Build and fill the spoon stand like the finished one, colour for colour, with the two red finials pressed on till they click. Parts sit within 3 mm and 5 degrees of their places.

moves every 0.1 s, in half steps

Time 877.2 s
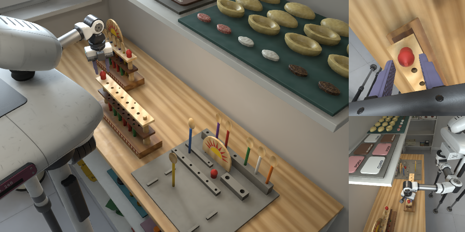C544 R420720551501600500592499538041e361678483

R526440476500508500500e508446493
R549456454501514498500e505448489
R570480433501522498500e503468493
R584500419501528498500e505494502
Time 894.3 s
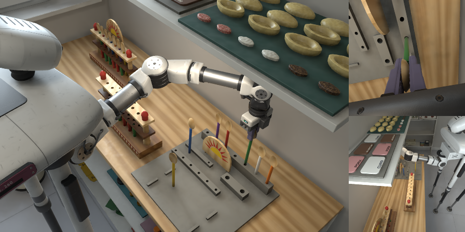C544 R572722452501600500579500561010e485670479

R498440499
R489440500
R465436500
R438434501
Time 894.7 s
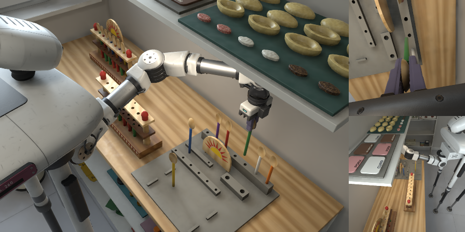C544 R567709452501600500579499561010e482663479

R409442503
R390456506
R380474510
R376486517
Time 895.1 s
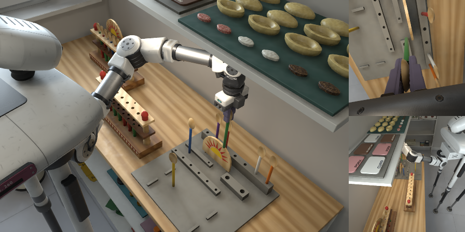C544 R544701453502600500579499561010e464656489

R376496521
R376500523
R378502524
R378500524
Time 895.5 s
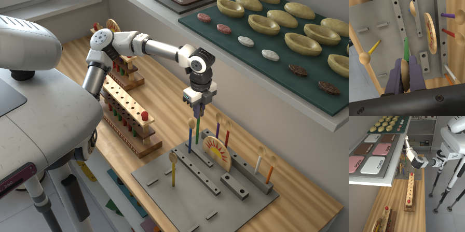C544 R518701458501600500579499561010e441654498

R378498524
R377494526
R381482532
R384470534
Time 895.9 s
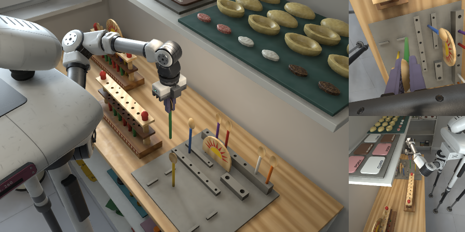C544 R493698463501600500579499561010e415657501

R389458538
R392454541
R392458550e384508466
R396468561e374490444
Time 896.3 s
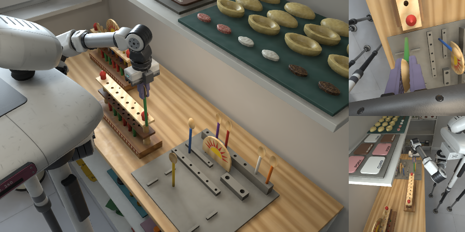C544 R471690472501600500579499561010e391661496

R405478576e385494440
R416490590e404498440
R428498602e423498446
R433500606e442494452
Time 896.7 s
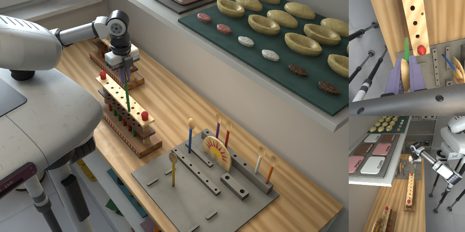C544 R454688491501600499579500561010e370660484

R435500607e458494462
R436502609e469490466
R438504610e480500480
R438504608e491512496
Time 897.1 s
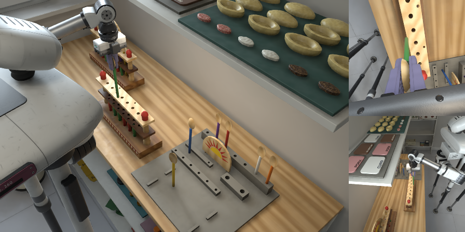C544 R440688513501600499579500561010e363659477

R440506609e497500497
R443508608e503488497
R450510596e510494507
R461514583
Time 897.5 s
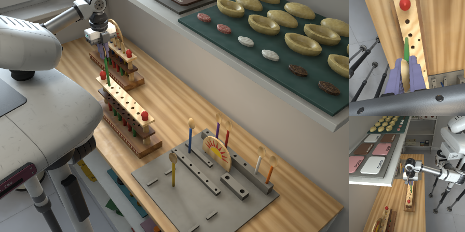C544 R429689534501600499579500561010e363659477

R475514566
R486514546
R494508524
R498502510
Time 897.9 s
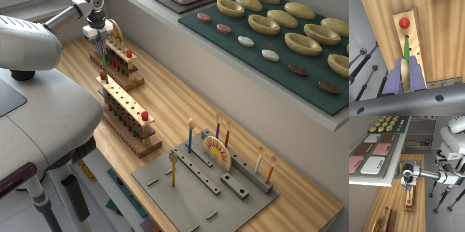C544 R425691542501600500579500561010e365661480

hold
hold
R503504499
R502508501
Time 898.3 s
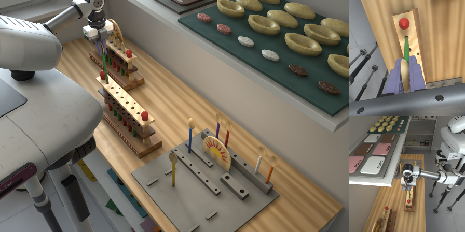C544 R426692542500600500579500561010e365661480

R502514501
R500518500
R500526500
R500534500
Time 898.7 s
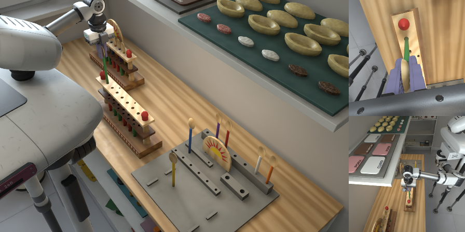C544 R426696542500600500579500561010e364663480

R500546500
R500552500
R500552500
R500546500
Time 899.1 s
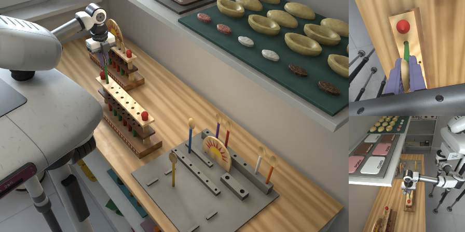C544 R426707542500600500579500561010e362668481

R500536500
R500528500
R500528500
R500534500
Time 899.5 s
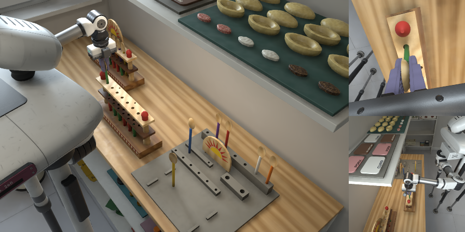C544 R426714542501600500579500561010e361671481

R500544500
R500552500
R500552500
R500548500
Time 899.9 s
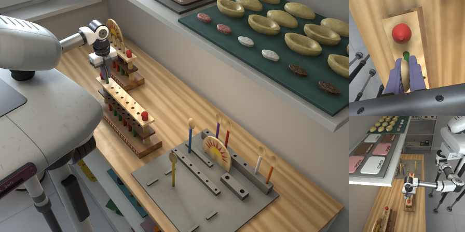C544 R426724542500600500579500561010e360676481

R500538500
R500528500
R500514500
hold
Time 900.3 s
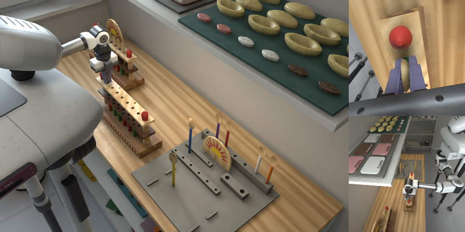C544 R426729542501600500579500561010e359679481

hold
R500502500500500500513
hold
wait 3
R500500500
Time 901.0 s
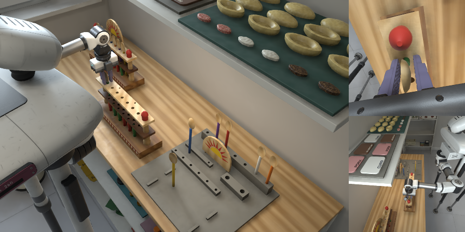C544 R426729542501600500579500561023e359680481

R500496500
R500478500
R500456500
R500438500
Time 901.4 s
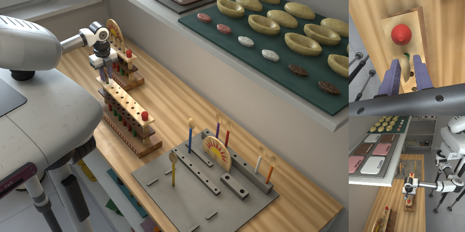C544 R426723542501600500579500561023e359677481

R501430498
R509430495
R523438488500500500507
R552452473
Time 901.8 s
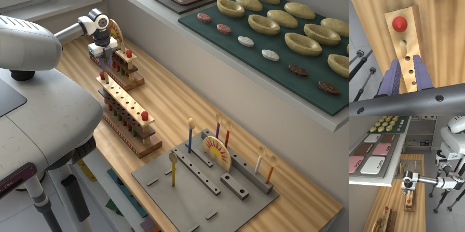C544 R429709540501600500579499561023e362670481

R580468457
R598486447
R607498443
R610506440
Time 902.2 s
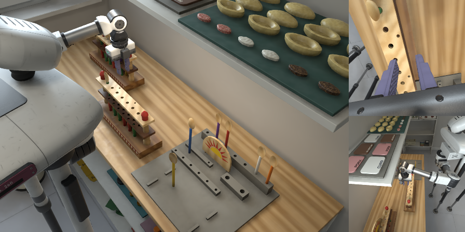C544 R450707529500600500579500561030e370666486

R612508441
R610510440500502500500
R610510440
R610510440
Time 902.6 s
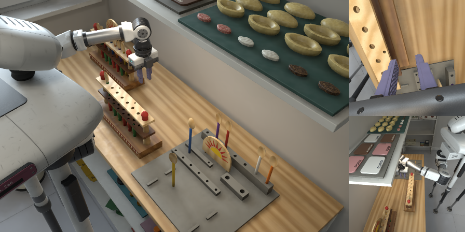C544 R473709517500600500580500560030e384663494

R609510442e586480528
R609510442
R610510440
R612510441
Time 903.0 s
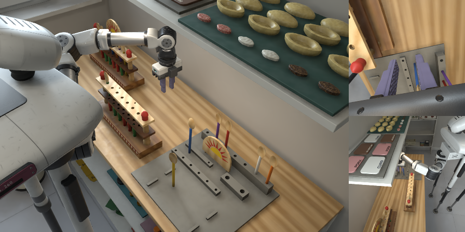C544 R497711504500600500580500560030e404659500

R612510441e607514520
R609510442e613530517
R609512442e613522507
R609512442e613506493
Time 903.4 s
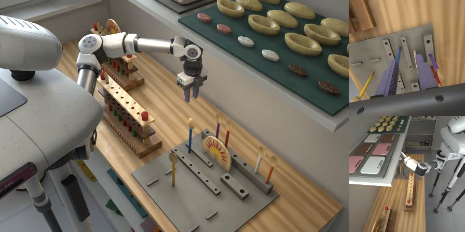C544 R520713492500600500580500560030e427663503

R610512440e612502484
R610512440e614506476
R607514443
R595516448
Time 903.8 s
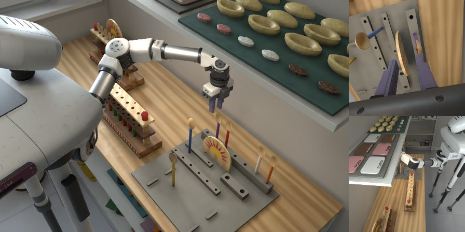C544 R543716480500600500580500560030e451664499

R580518457
R560518468
R540516479
R520508489
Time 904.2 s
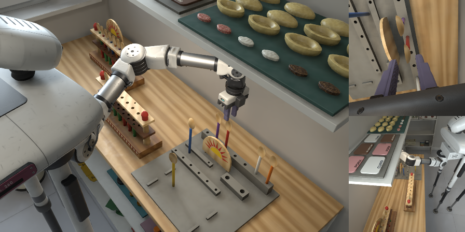C544 R554719474500600500580500560030e465666493

R506502496
hold
hold
R499516502
R499536502500498500500
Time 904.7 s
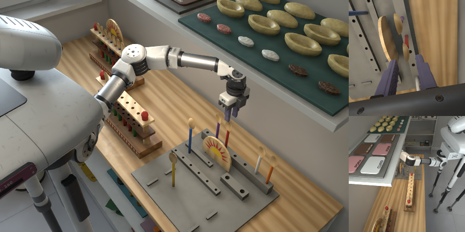C544 R554720474501600500580500560030e466667493

R499556502
R500564500
R500560500
R500548500
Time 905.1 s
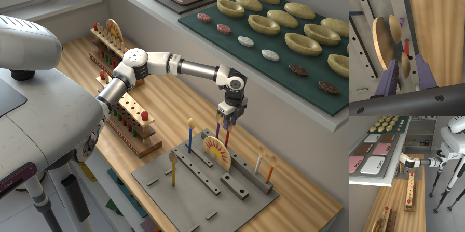C544 R554733474500600500579500561030e466673495

R500530500
R500516500
R500506500
hold
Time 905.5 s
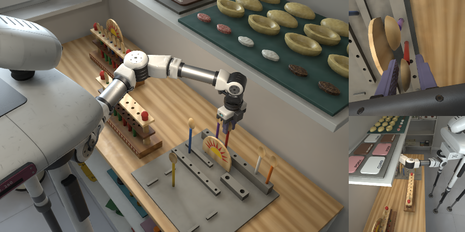C544 R554737474500600500579500561030e466675495

R500500500500500500471
hold
hold
hold
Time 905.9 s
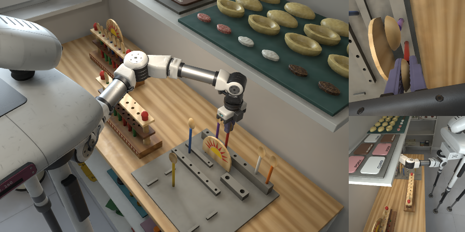C544 R554737474500600500579500561010e466675495

hold
hold
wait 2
R500480500
R500460500
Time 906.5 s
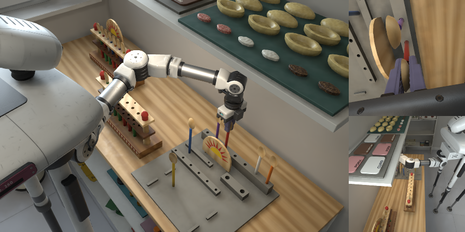C544 R554734474500600500579500561010e466674495

R500446500
R500442500
R500440500
R500440500
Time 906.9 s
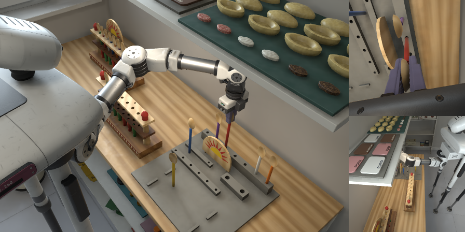C544 R554722474500600500579500561010e466669494

R498440499
R493438501
R476426505
R451418507
